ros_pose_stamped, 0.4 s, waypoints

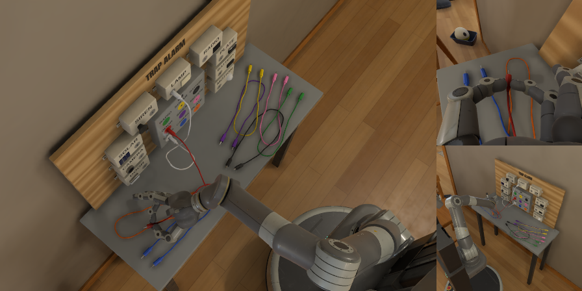R 585 467 62, 40 72 -56, 90 -42 11, 5, tips 0 -16 159, 30 94 176, 0 12 161, -30 102 174. Base. Camera 238 573 1490, 25 -29 -92, -70 -71 3
pose: {position: {x: 0.5849, y: 0.4667, z: 0.0618}, orientation: {x: -0.731, y: -0.498, z: -0.418, w: 0.209}}
gripper: {position: 0.0050}
thumb: {thumb_x: 0.0000, thumb_y: -0.0164, thumb_z: 0.1590}
index: {index_x: 0.0303, index_y: 0.0944, index_z: 0.1763}
middle: {middle_x: 0.0000, middle_y: 0.0119, middle_z: 0.1614}
ring: {ring_x: -0.0303, ring_y: 0.1016, ring_z: 0.1738}
base: {forward: 0.0000, left: 0.0000, turn_left: 0.000}

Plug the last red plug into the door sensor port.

pose: {position: {x: 0.5970, y: 0.4352, z: 0.0734}, orientation: {x: -0.844, y: -0.285, z: -0.445, w: 0.093}}
gripper: {position: 0.0000}
thumb: {thumb_x: 0.0000, thumb_y: 0.0026, thumb_z: 0.1460}
index: {index_x: 0.0303, index_y: 0.0938, index_z: 0.1765}
middle: {middle_x: 0.0000, middle_y: -0.0181, middle_z: 0.1389}
ring: {ring_x: -0.0303, ring_y: 0.1007, ring_z: 0.1741}
base: {forward: 0.0002, left: 0.0000, turn_left: 0.000}
